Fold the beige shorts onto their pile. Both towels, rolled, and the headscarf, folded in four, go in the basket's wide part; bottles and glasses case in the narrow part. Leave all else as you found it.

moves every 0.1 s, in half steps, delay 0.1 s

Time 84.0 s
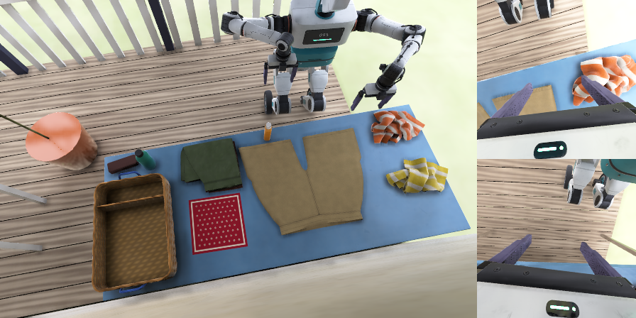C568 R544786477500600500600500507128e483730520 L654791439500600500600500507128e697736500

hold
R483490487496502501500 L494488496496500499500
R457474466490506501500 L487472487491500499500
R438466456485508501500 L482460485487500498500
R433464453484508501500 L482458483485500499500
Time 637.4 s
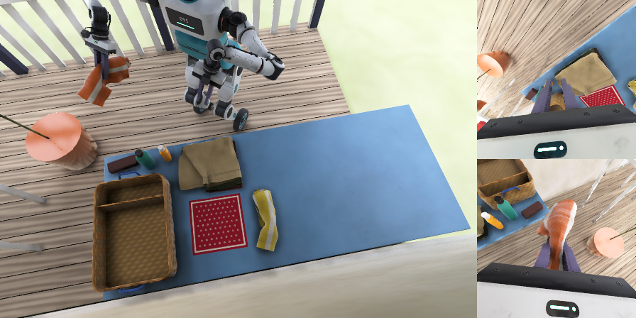C568 R332745454473582449412500547024e316701553 L451750422468593480589522461025e529733452

B539500500
L499502498 B547500500
B554500500
B560500499
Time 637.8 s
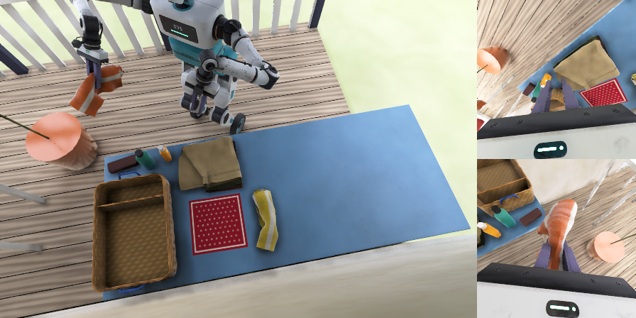C568 R324746437473582449412500547024e307701535 L443750406469593479590522461025e520733434

B563500499
B565500500
B566500500
B564500500
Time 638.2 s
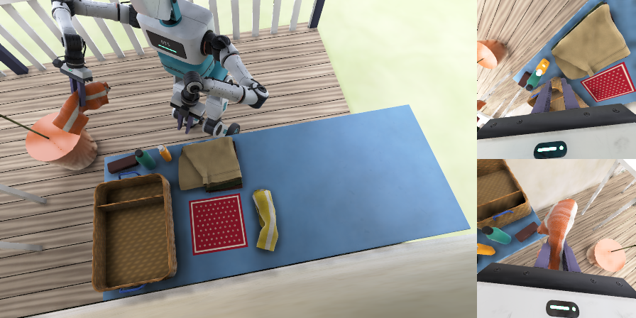C568 R311746412473582450412500547024e294701509 L430750381469593479590522461025e507733408

B560500500
B555500500
B549500500
B542500500
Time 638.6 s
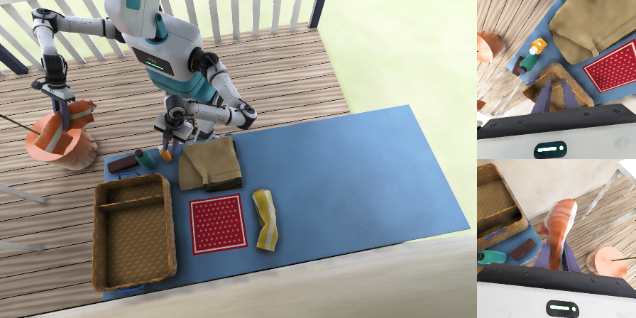C568 R299746389473582450412500547024e282701487 L418750357469593480589522461025e496733386

B532500500
B522500500
B511500500
B505500504
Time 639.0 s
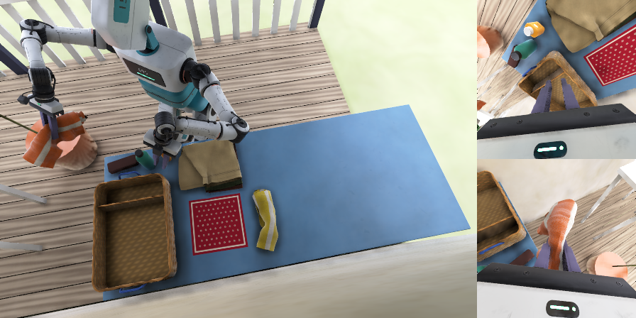C568 R293746377473582450412500547024e278701478 L412751346469593480590522461025e491733377

B507500515
B516500531
R501502496 B525501547
L502504495 B531502558
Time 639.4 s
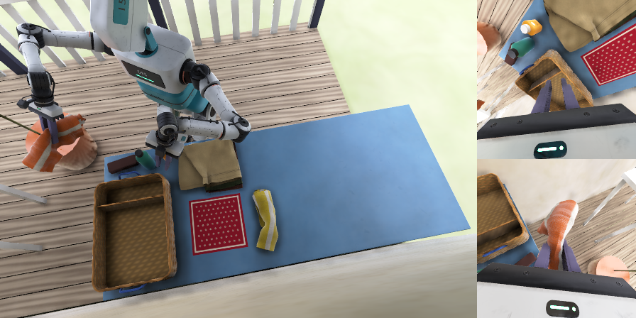C568 R298745367477582448409500541024e276701461 L419750343470593477592522467025e497733379

R503500497 L504502499 B534502565
B535502568
B534502566
R500500500500498500500 B531502559
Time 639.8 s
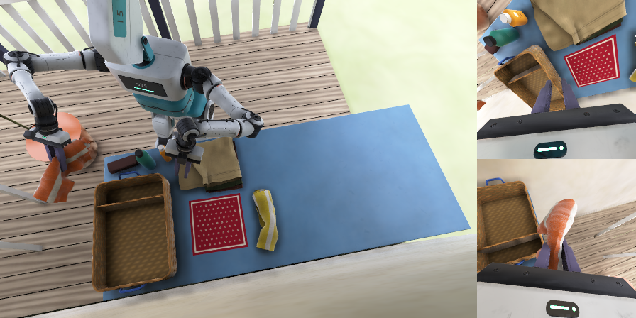C568 R318746333487582444403500522024e278701421 L441750335475593472597522486025e511733386

B525501548
B517501534
B509500519
R497498503 L499498503
